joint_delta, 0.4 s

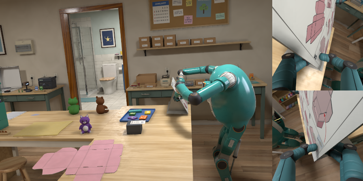R joints 22 88 -15 93 134 -78 26, 393 -366 142, 4 73 -69, 93 -28 -24, 1, tips 0 -9 129, 12 10 129, -12 9 131. L joints 64 55 -50 120 90 -55 93, 392 -4 144, 5 -73 -68, -93 -28 24, 1, tips 0 12 130, 12 -6 131, -12 -6 130. Torso joints 478. Base. Camera 317 2280 732, 19 -96 -21, -98 -18 -8

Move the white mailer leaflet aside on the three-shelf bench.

R492486492498485512492499t500507496i500496498m500490494 L482494489495480512491499t500492495i500506496m500507495 B500500500
